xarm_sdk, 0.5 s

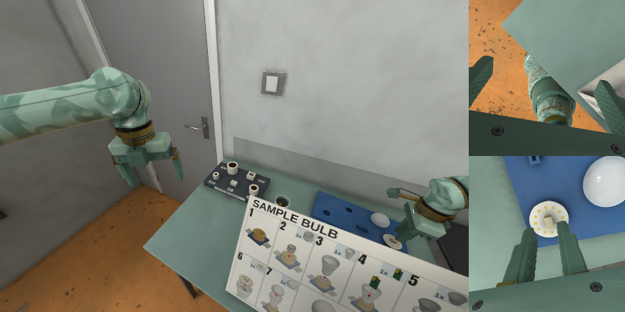R 307 -584 79, 0 1 -100, 75 -66 -1, 23. L 451 148 298, 0 0 -100, 0 -100 0, 110. Base. Camera 135 -13 589, 79 -11 -60, -14 -99 0
right.set_servo_cartesian([307.3, -583.5, 78.6, -179.4, -0.5, 48.4])
right.set_gripper_position(179)
left.set_servo_cartesian([451.2, 147.7, 297.7, -180.0, 0.0, 0.1])
left.set_gripper_position(850)
base.move(0.0, 0.0, 0.0)

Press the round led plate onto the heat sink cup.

right.set_servo_cartesian([306.0, -586.0, 77.0, -179.5, -0.4, 48.4])
left.set_servo_cartesian([451.5, 148.1, 297.6, -180.0, 0.0, 0.1])
